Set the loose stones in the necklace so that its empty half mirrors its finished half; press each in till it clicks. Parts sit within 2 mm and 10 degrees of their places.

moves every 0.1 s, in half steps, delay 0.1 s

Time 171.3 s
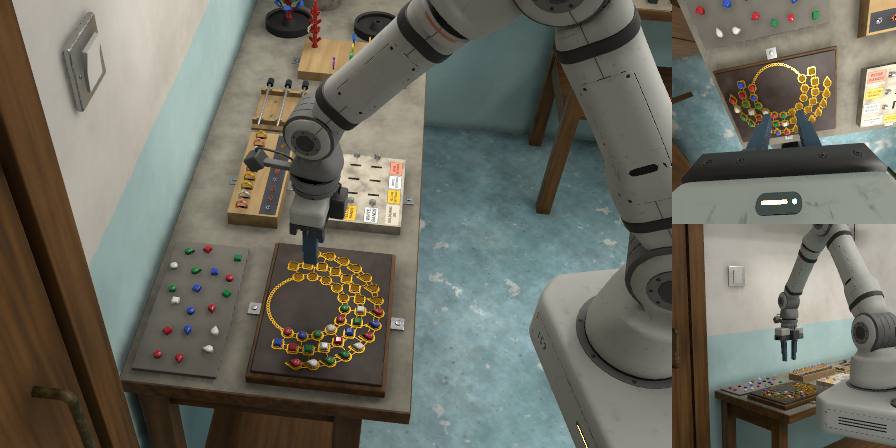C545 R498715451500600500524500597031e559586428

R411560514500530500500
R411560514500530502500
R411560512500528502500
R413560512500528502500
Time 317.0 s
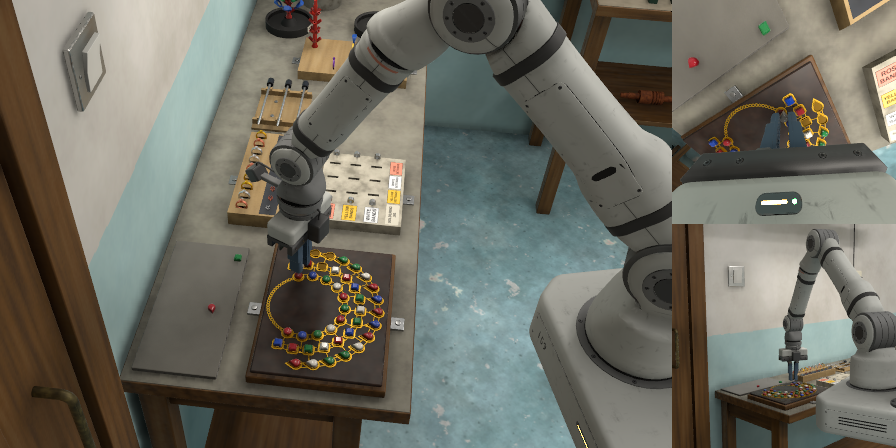C545 R496737466500600500548500588011e544603441

R559506550502440500500
R538510532500462500500
R517508513500482500500
hold
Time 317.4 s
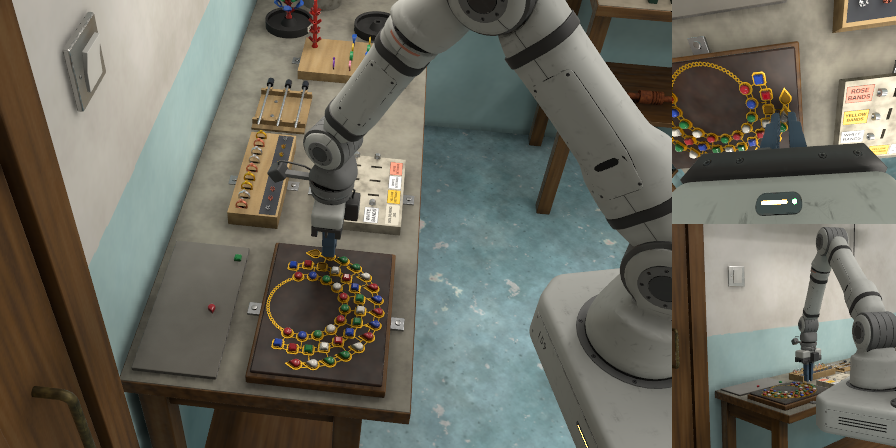C545 R507739475500600500513500599011e549601447

R500500500
hold
hold
R500508500
R500514500
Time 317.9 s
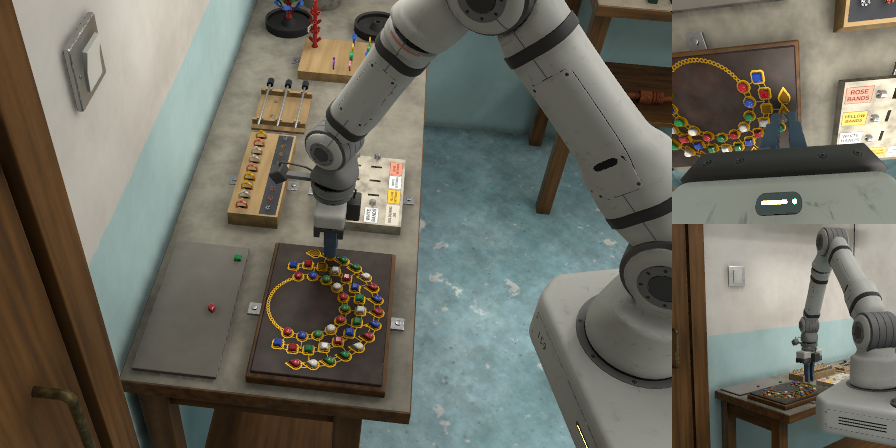C545 R507739475500600500512500599011e549601448

R500518500
R500512500
R500506500
hold
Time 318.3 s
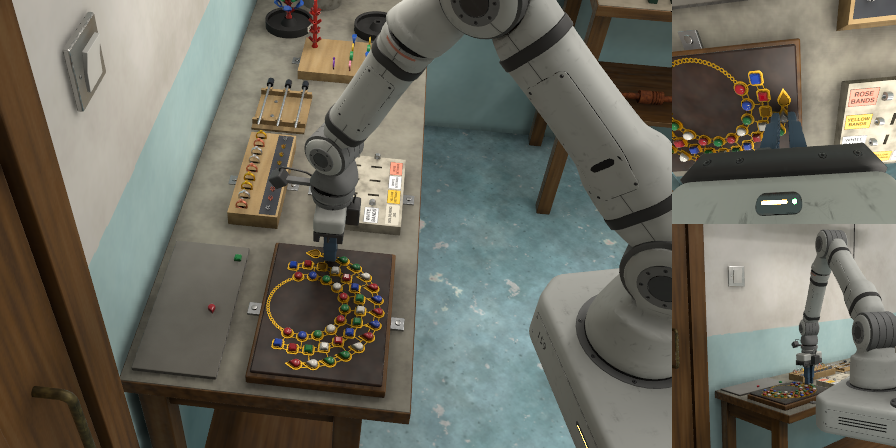C545 R507741475500600500512500599011e548603449

hold
R500504500500500500510
R500504500500500500504
R500498500
R500486500
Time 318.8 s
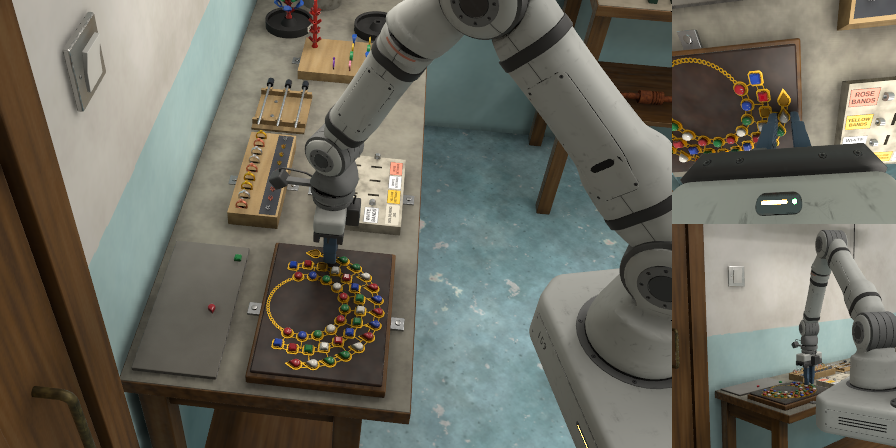C545 R507742475500600500512500599021e548603449

R500482500
R498488500
R498494500
R498498500
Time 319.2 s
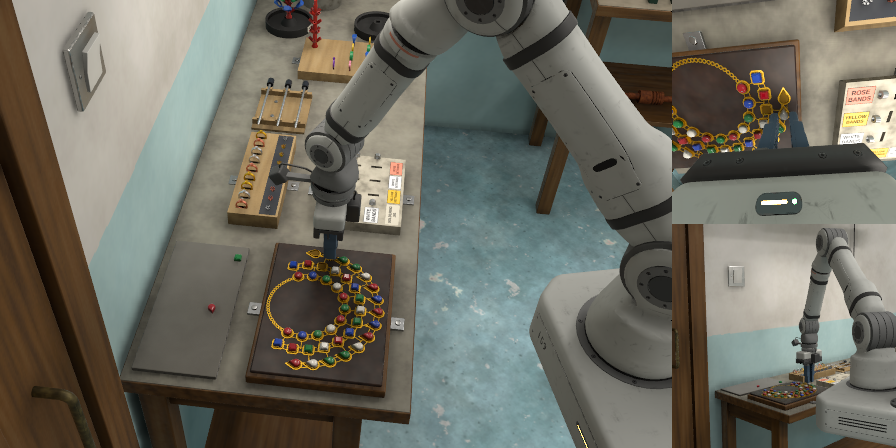C545 R507739475500600500512500599015e549602448

hold
R500500500500500502485
hold
hold
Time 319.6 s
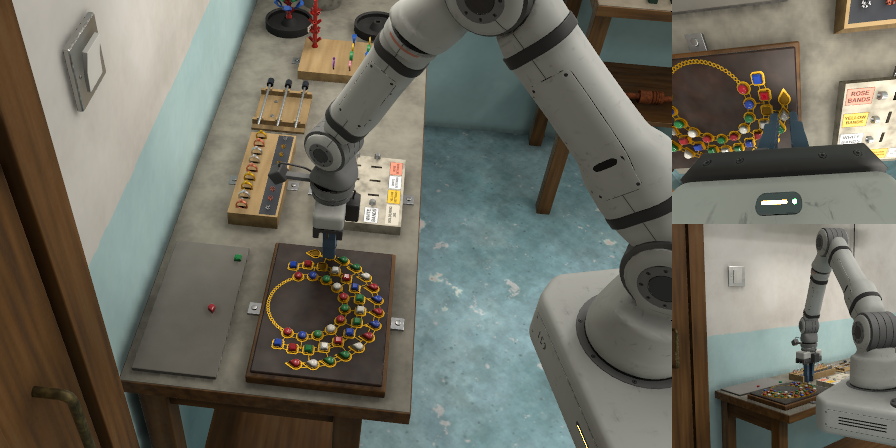C545 R507739475500600500512500599010e549602448

hold
hold
R500504500
R500510500
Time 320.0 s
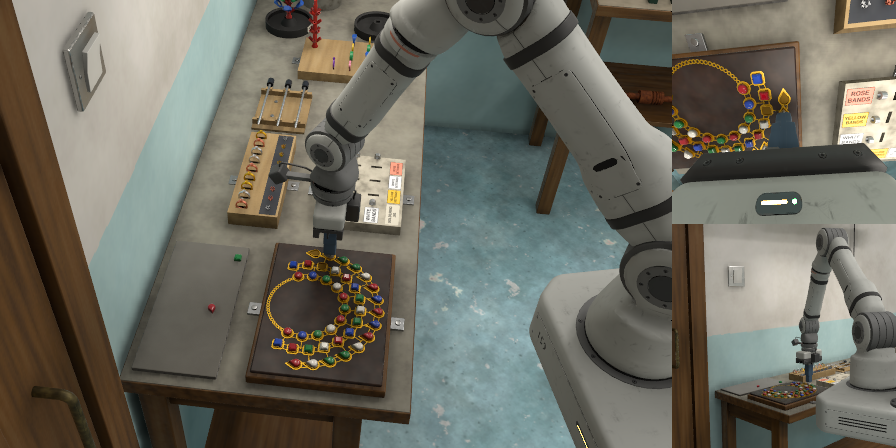C545 R507739475499600500512500599000e549601448

R500514500
R500516500
R500524500
R500528500
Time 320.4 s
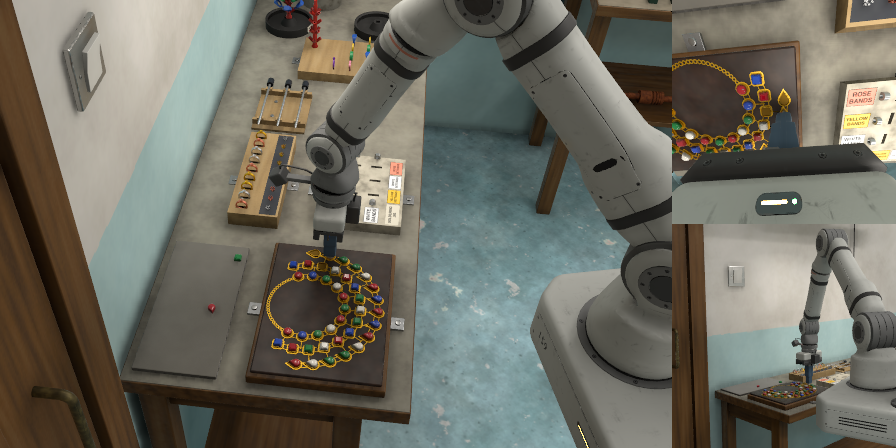C545 R507741475499600500512500599000e548602448

R500528500
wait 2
R500514500
R500500500
R500488500
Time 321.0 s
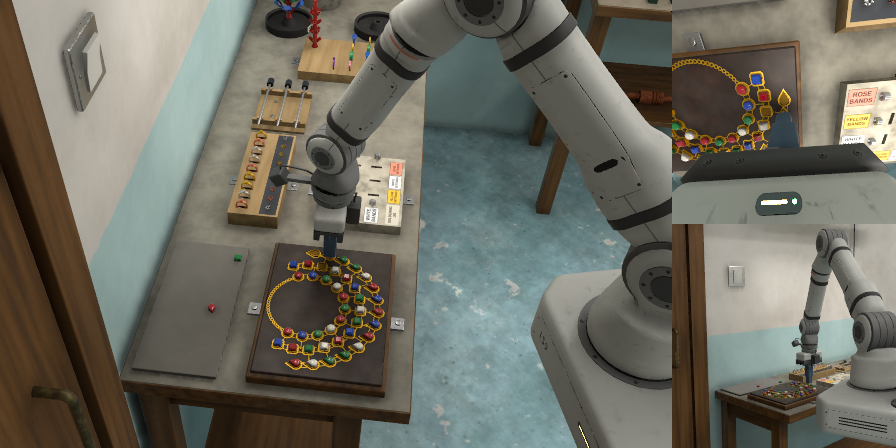C545 R507741475499600500512500599000e548602449

R498476498500498500500
R488478493500486500500
R471490484500470500500
R440500468500442500500
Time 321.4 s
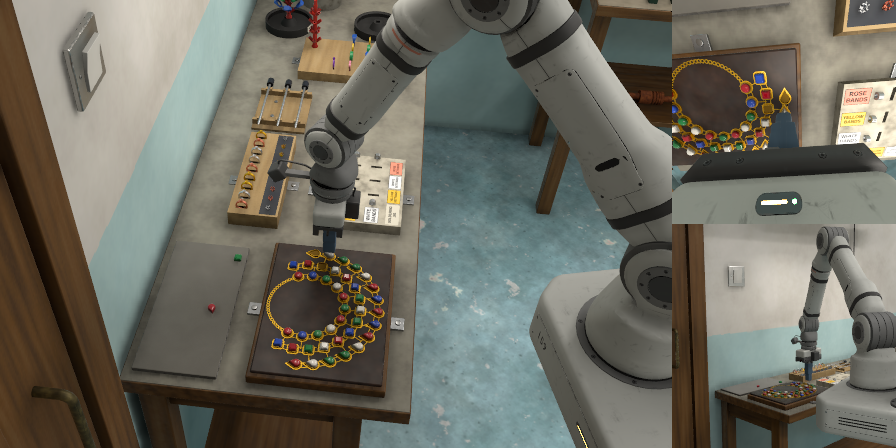C545 R506737475499600500509500600000e549600447

R415500451500418500500
R402500442500404500500
R400500442500400500518
R400502444500400500500
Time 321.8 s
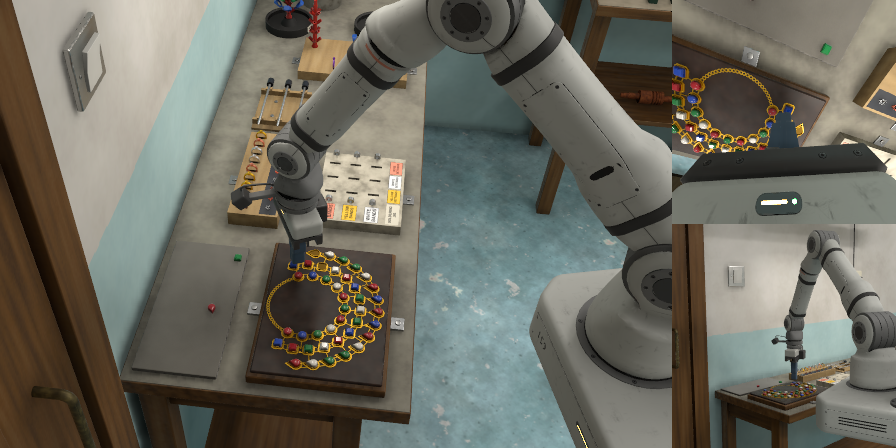C545 R491737467500600500460500591000e542604442

R400506444500400502500
R400516442500400502500
R404524446500404502500
R425530459500426502500
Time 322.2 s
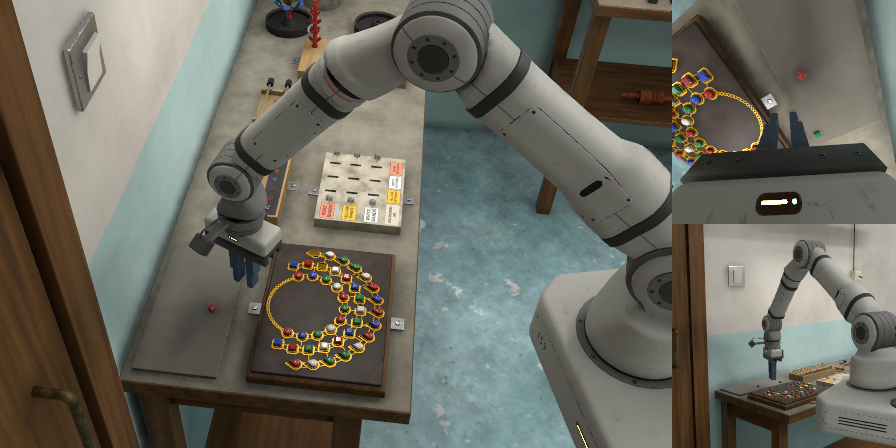C545 R471739456500600500410500544018e532613435

R452528475500454502500
R479516489500478500500
hold
hold
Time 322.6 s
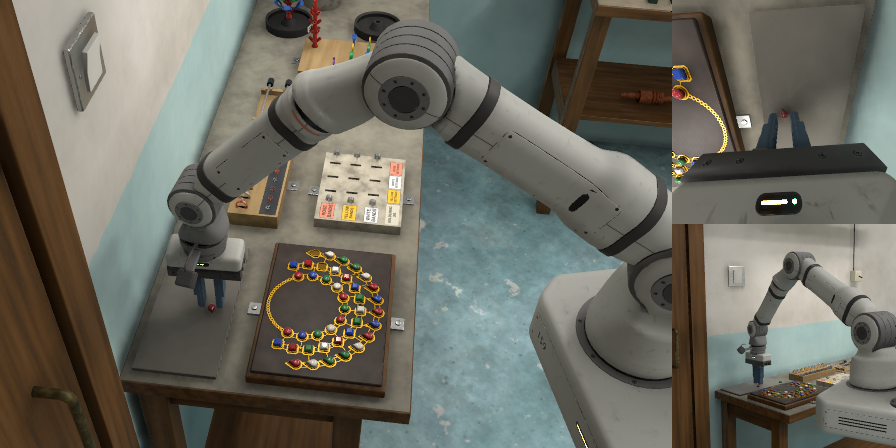C545 R459744450500600501400500507018e525622431

hold
R502500500
R500502500
R500508500
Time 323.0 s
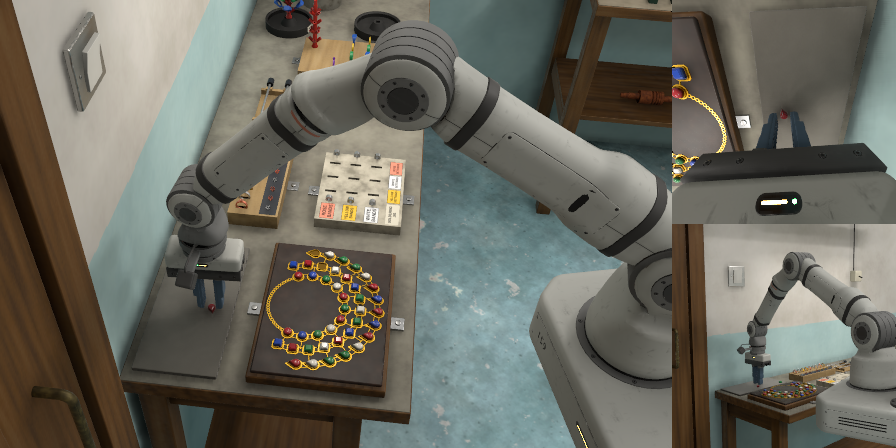C545 R459744450500600500400500507018e526622431

R500514500
R502514500
hold
hold
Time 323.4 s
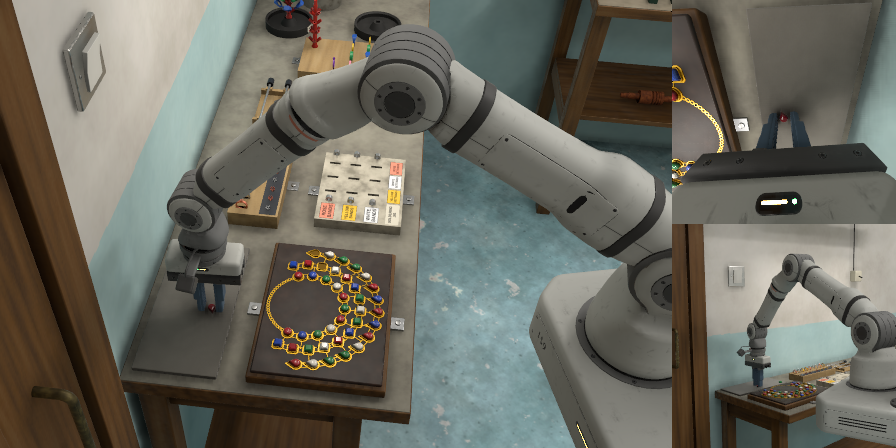C545 R459746450500600500400500507018e525623431

R500500500500502500482
hold
hold
hold
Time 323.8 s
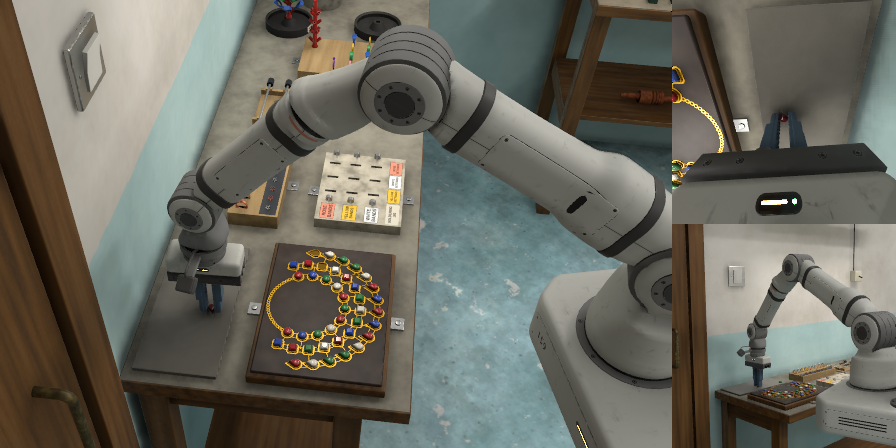C545 R459746450500600500400500508012e525623431

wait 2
R500486500
R502472502
R510466507500512500500
R523468515498528500500
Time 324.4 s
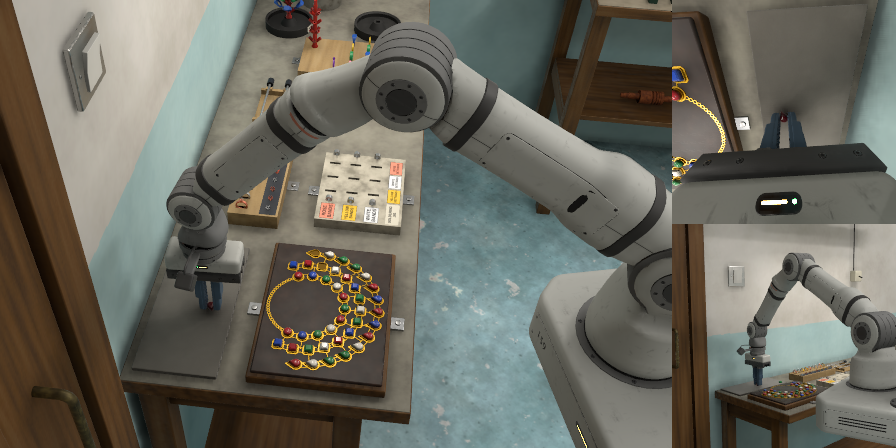C545 R459744450500600500400500508011e526622431

R542472529498556500500
R559474542500580500500
R571484548500594500500
R573494547500596498500
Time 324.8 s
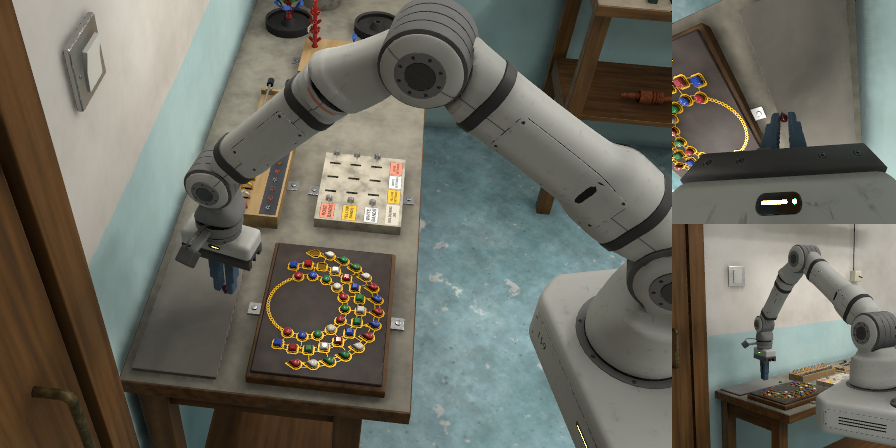C545 R469738456499600500413499549011e533612435

R573500549500596498500
R573500549500596498500
R573500549500596500500
R571500548500596498500
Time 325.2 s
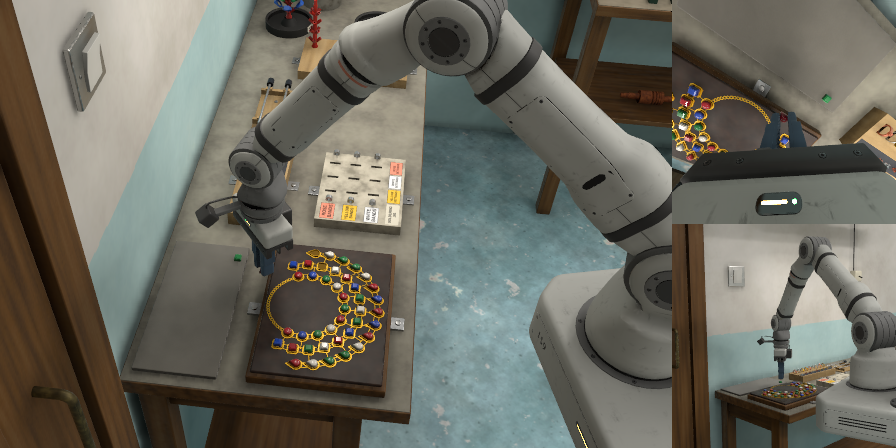C545 R484737466499600500463500593011e540607441

R571500550500596498500
R567500548502592498500
R552506537502570500500
R533510522500546500500
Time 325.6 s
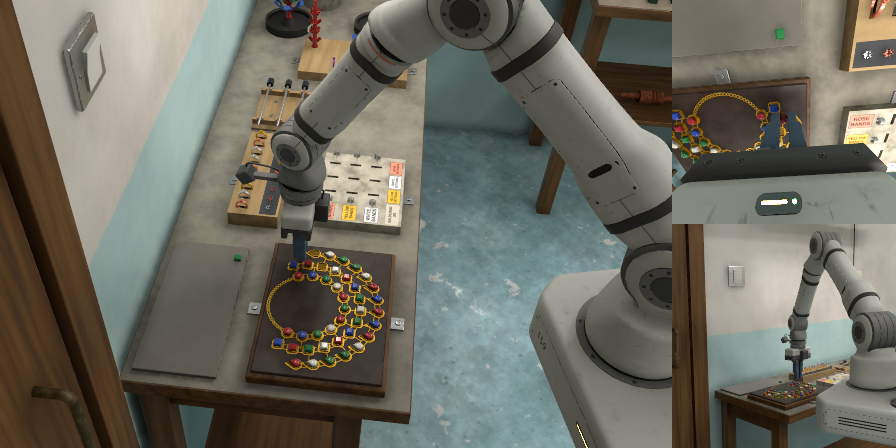C545 R496737474500600500519500598011e545604446

R517510509500522498500
hold
R500500500500500500500
hold
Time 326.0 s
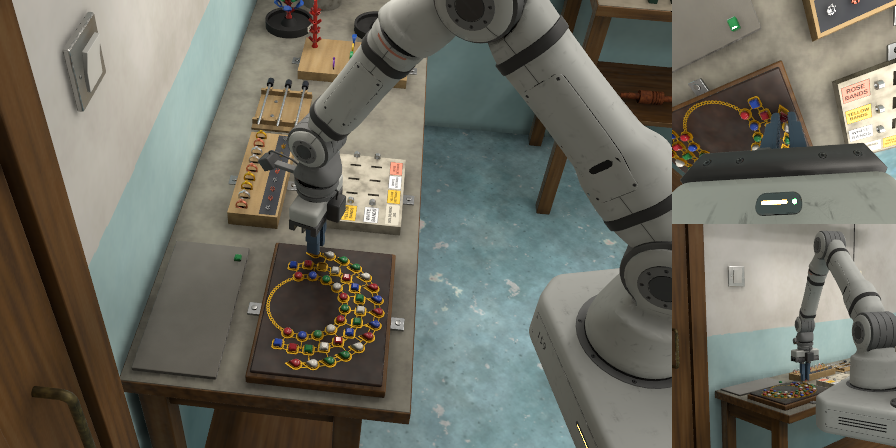C545 R501739477501600500540499592011e546604448

hold
hold
R500506500
R500514500
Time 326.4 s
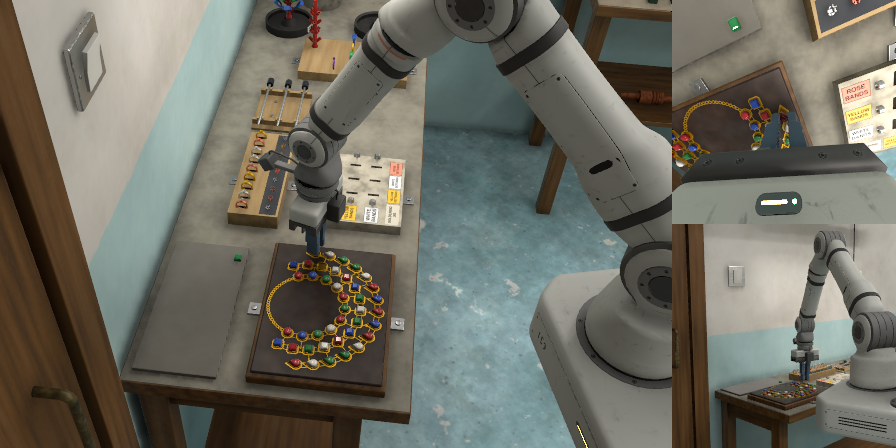C545 R501739477500600500539500592011e546604448

R500518500
R500514500
hold
hold
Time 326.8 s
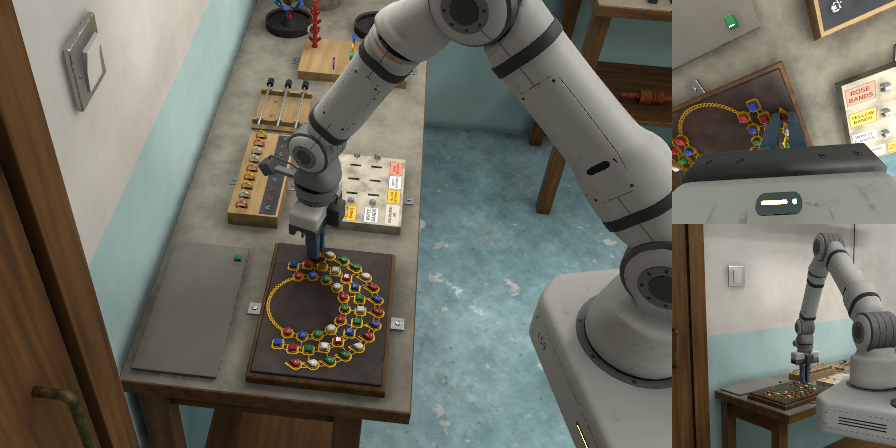C545 R501742477500600500539500592011e545605449

R500504500500500500510
R500504500500500500504
R500498500
R500486500
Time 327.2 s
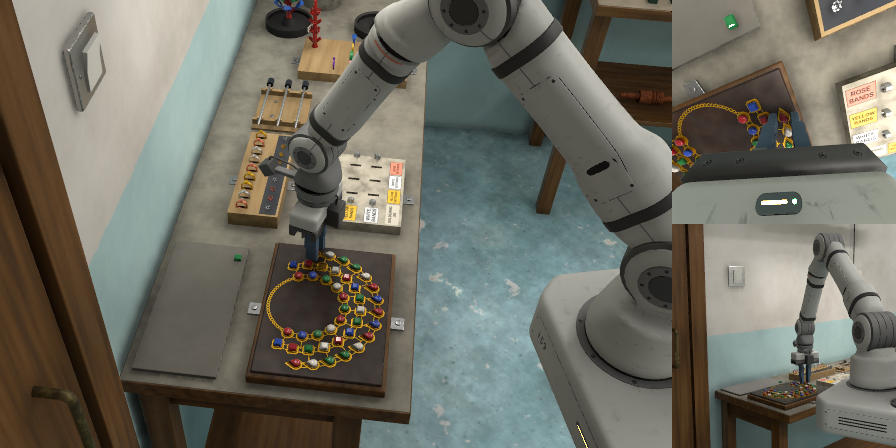C545 R501742477500600500539500592021e545606449

R500482500
R500488500
R498494500
R498498500
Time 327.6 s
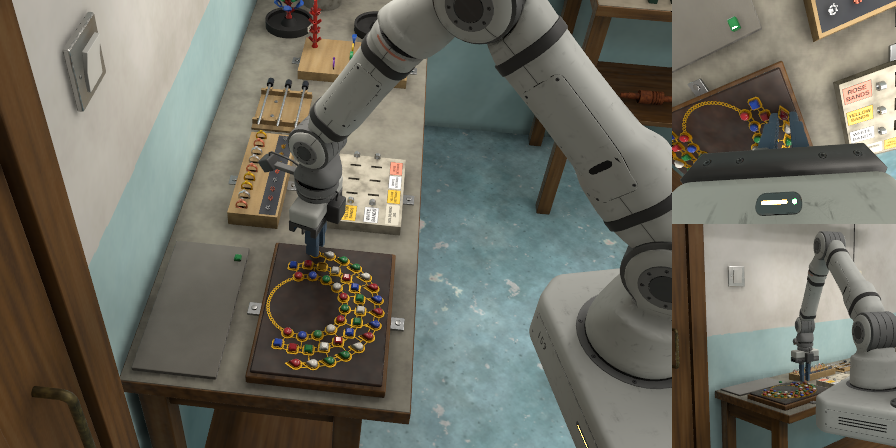C545 R501740477500600500539500592015e546604448

R500498500500500500485
R500500500
hold
hold
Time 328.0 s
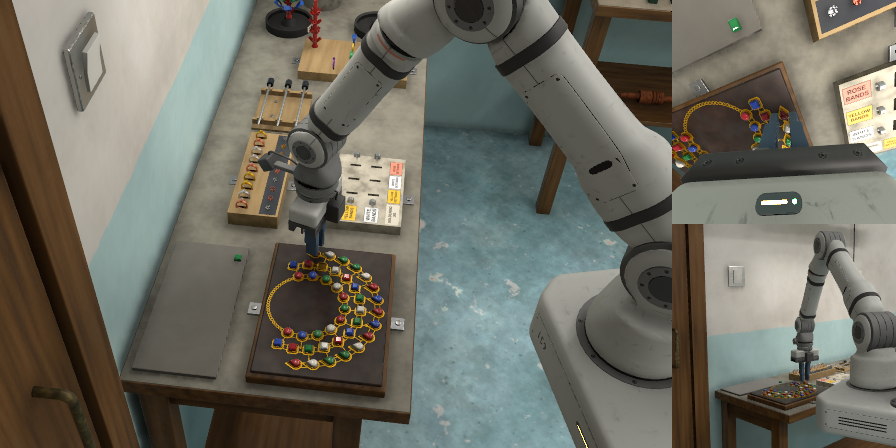C545 R501739477500600500539500592009e546604448

hold
hold
R500502500
R500506500
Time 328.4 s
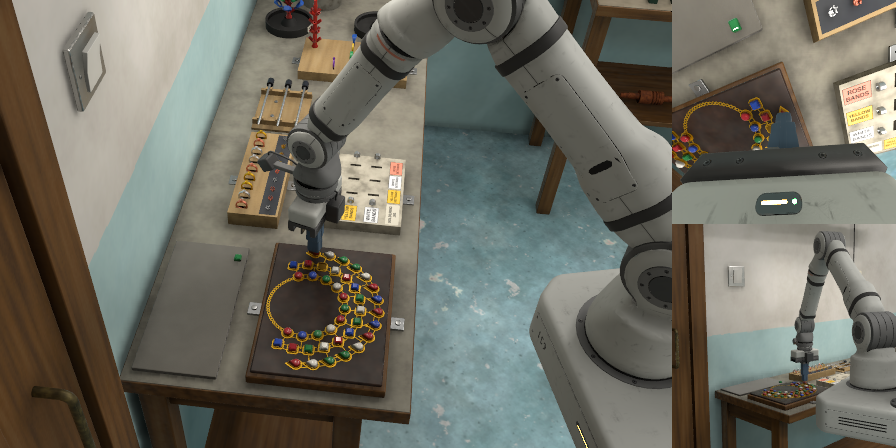C545 R501739477500600500539500592000e546604448

R500512500
R500516500
R502520500
R502526500500500500500
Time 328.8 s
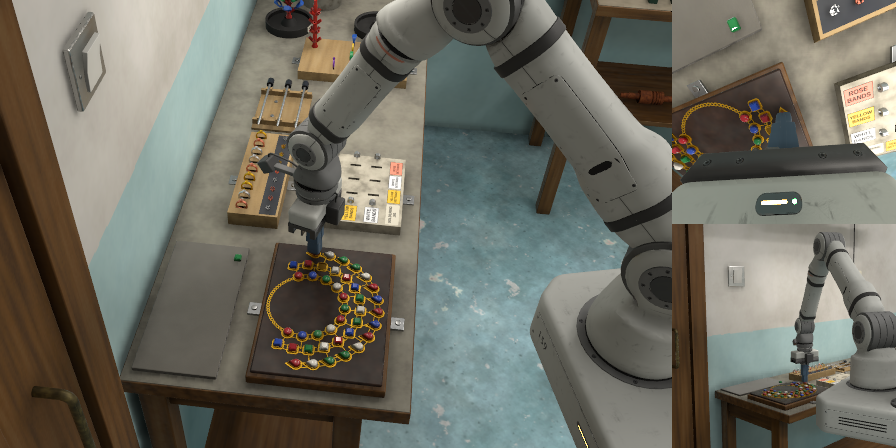C545 R501740477500600500539500592000e545605449

R500528500
hold
hold
R500514500
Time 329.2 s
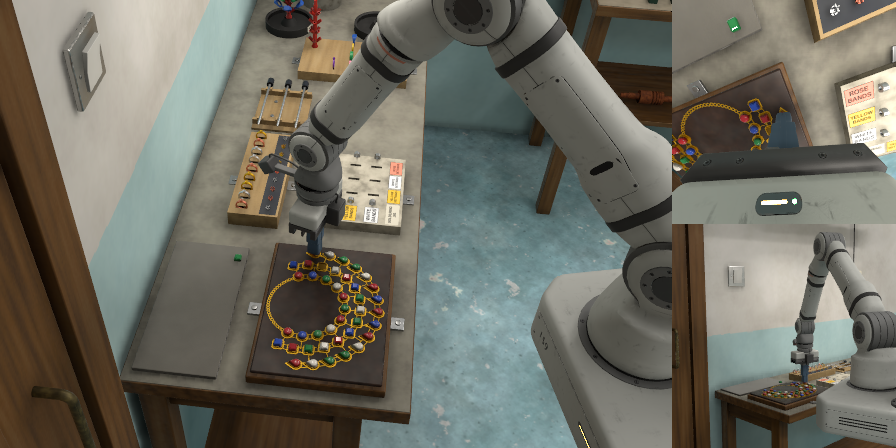C545 R501741477499600501539500592000e545605449

R500500500
R500488500
R498476500
R490478501500498500500
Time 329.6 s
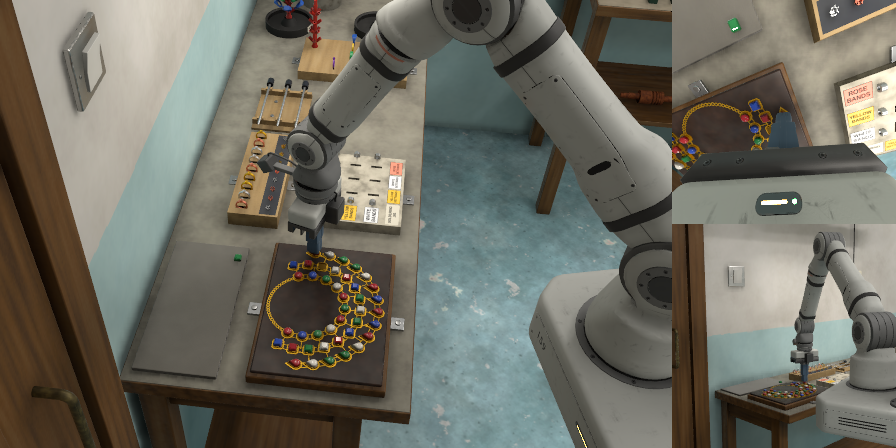C545 R500739477500600500539500592000e546604448

R474490500500494500500
R448500499500488500500
R426502499500482500518
R416504499500480500500
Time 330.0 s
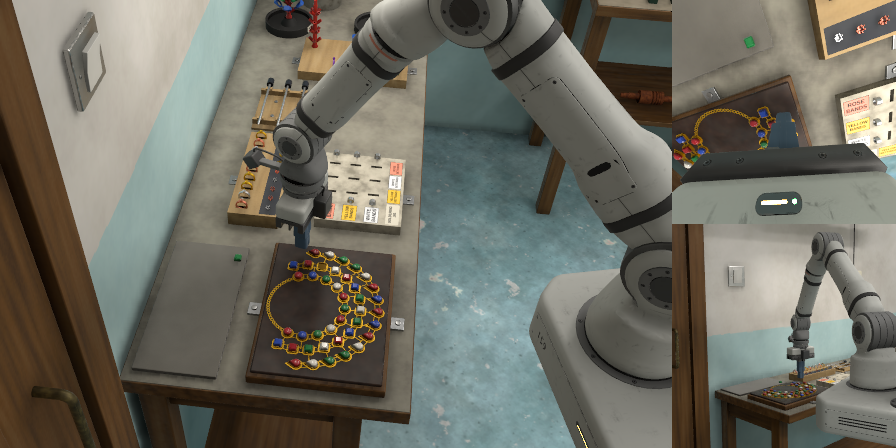C545 R493737477500600500534500594000e545605447

R414512500500480500500
R414520500500480502500
R416524497500480502500
R436524498500484500500
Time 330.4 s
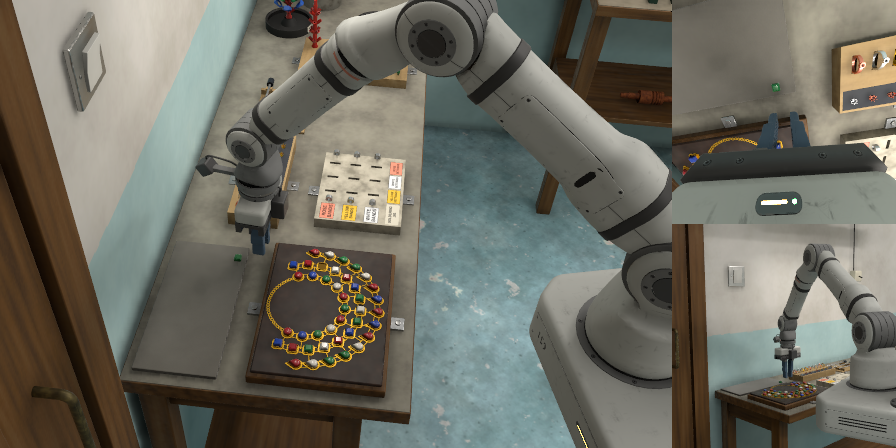C545 R476740477500600500520500598018e536614447

R458522499500490500500
R482514501
R496506500500498502500
hold
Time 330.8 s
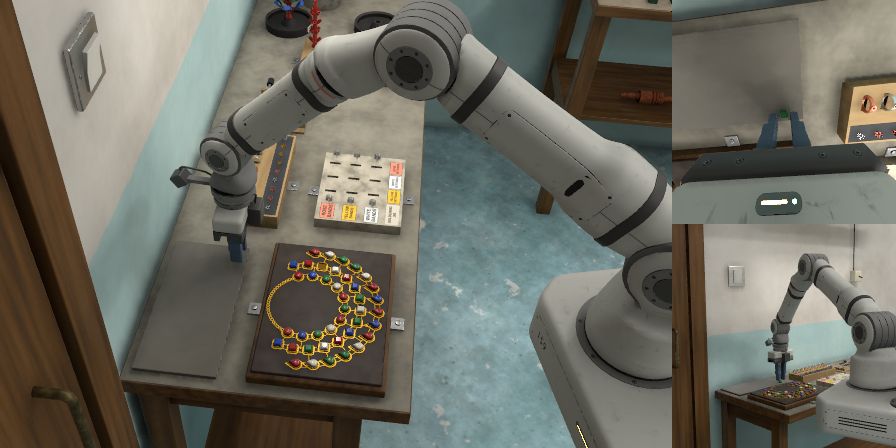C545 R468744477500600500514500599018e531623447

hold
hold
R500508502
R500514500
R500514500
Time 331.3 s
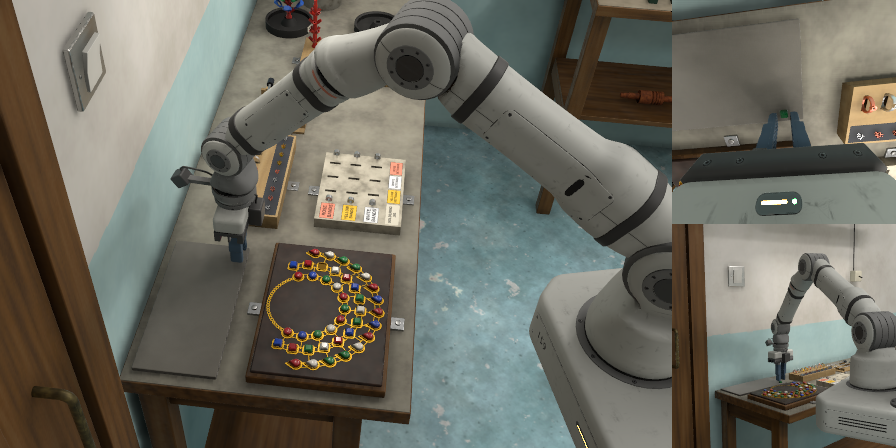C545 R468745477499600500514500599018e530623447

R500508500
hold
hold
R500500500500500500482
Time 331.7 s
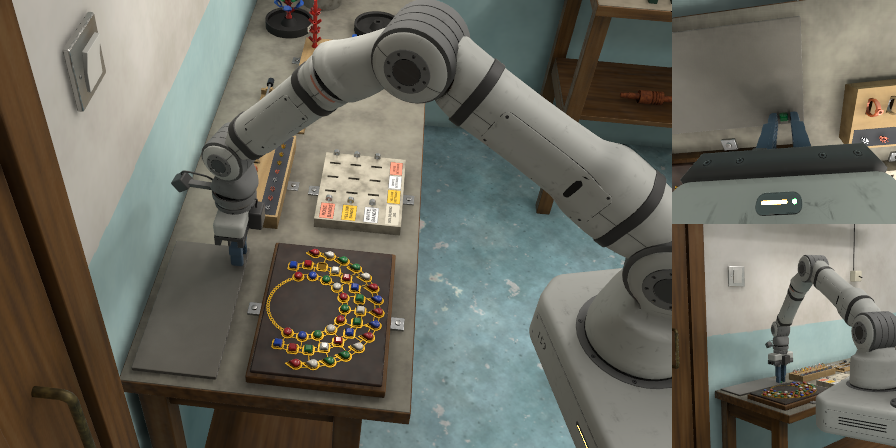C545 R468746477499600500514500599018e530624447

hold
hold
hold
hold
hold
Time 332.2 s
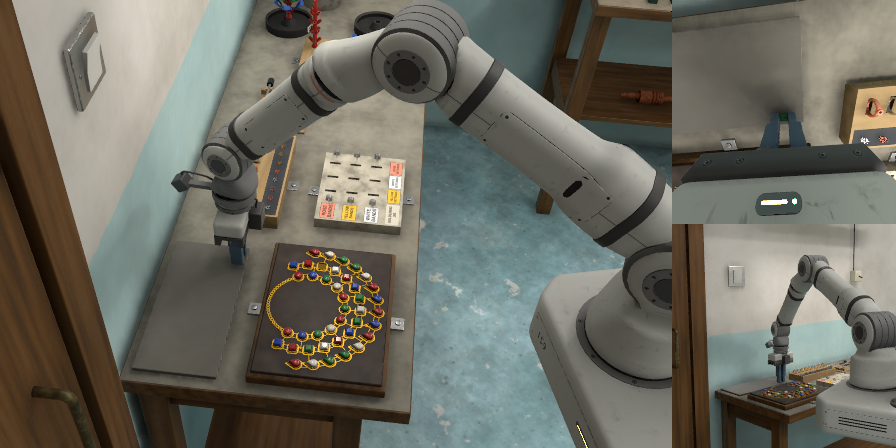C545 R468746477499600500514500599012e530624447

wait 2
R500486500
R502472500
R514464497
R530466494
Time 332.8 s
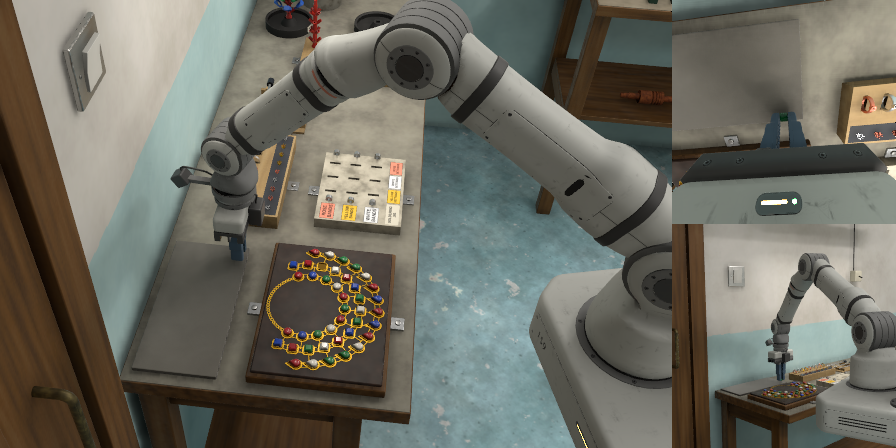C545 R469743477499600500514500599011e531622447

R557470488
R581476485
R597486482500498500500
R599494480
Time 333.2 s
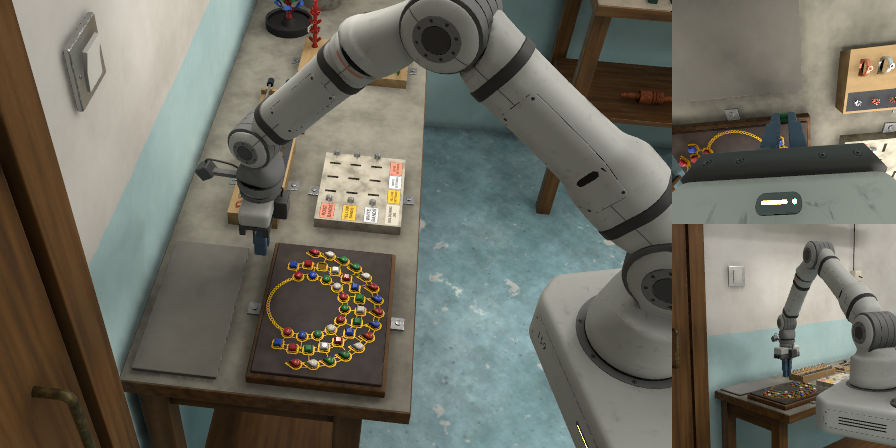C545 R484737474499600501513500599011e540609445

R599500480500498498500
R595500482
R573506485
R546512491
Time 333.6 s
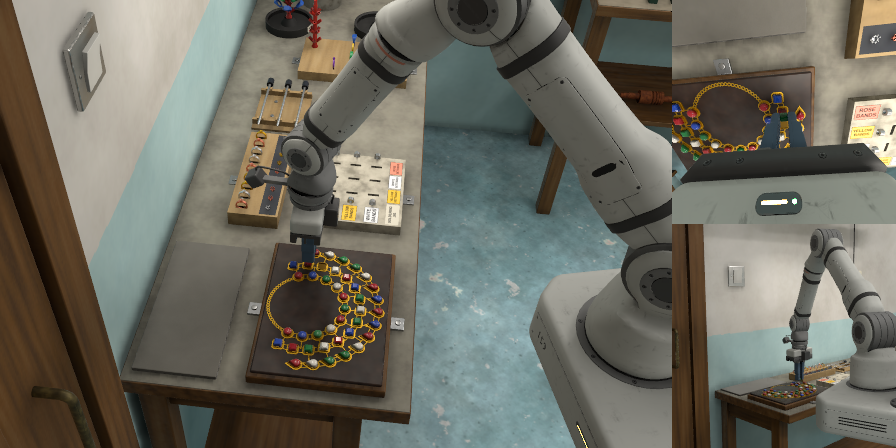C545 R500737470499600501512500599011e546602444

R520512497
hold
hold
hold
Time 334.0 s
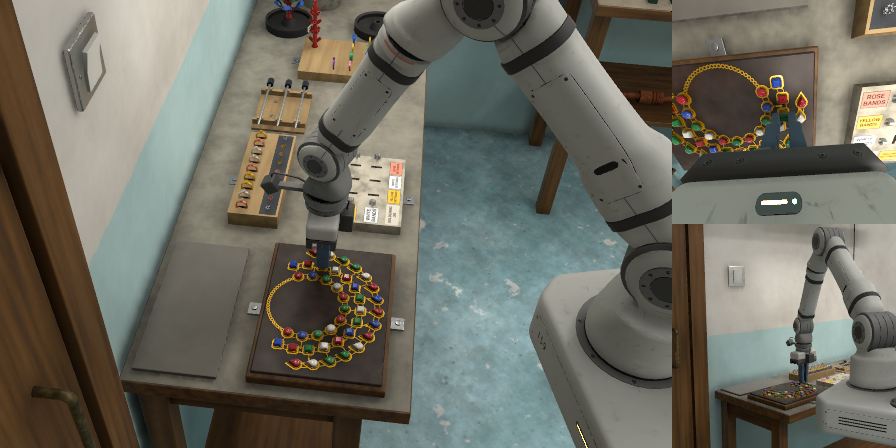C545 R504739469500600500512500599011e547601444

hold
R500508500
R500514498
R500516500
R498512500
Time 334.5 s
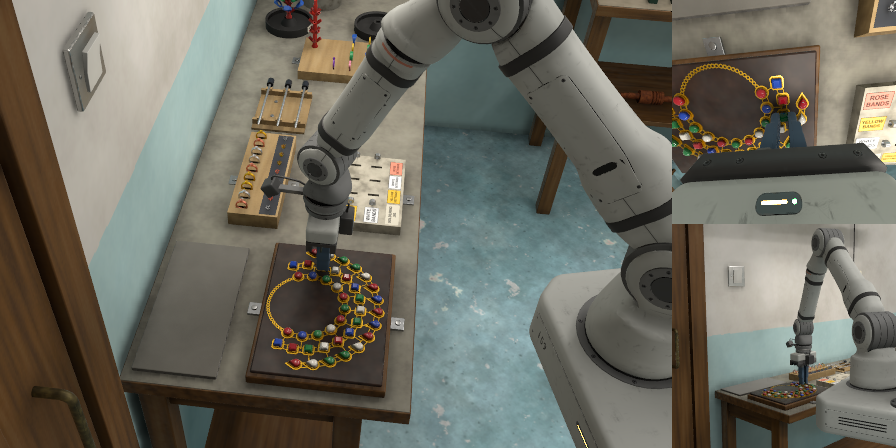C545 R504741469500600500512500599011e546602445

hold
hold
R500506500500498500510
R500504500500498500504
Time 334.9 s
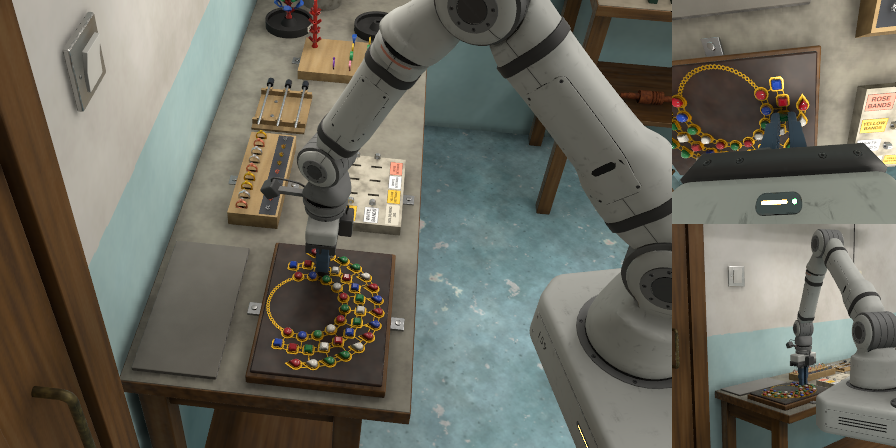C545 R504742469500600500512500599011e546603445

R500504500500500500500
hold
hold
R500492500
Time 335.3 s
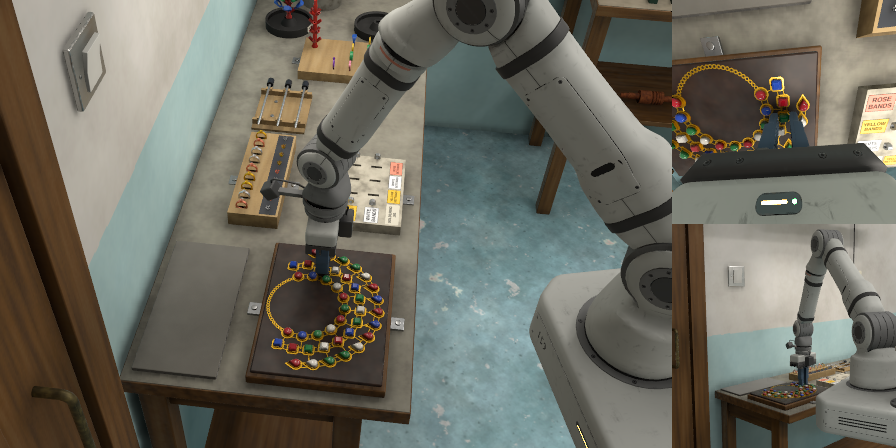C545 R504742469500600501512499599015e546603445

R500484500
R498480500
R498480500500500500485
hold
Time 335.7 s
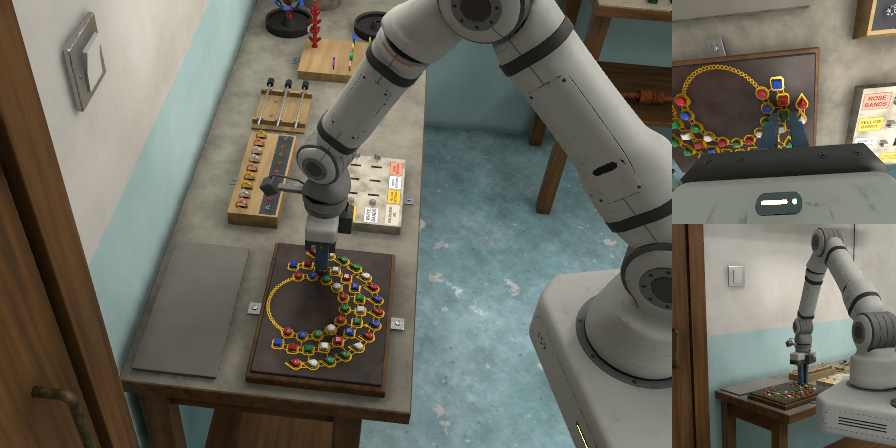C545 R504739469500600501512499599015e547602444

R498502500
hold
hold
hold
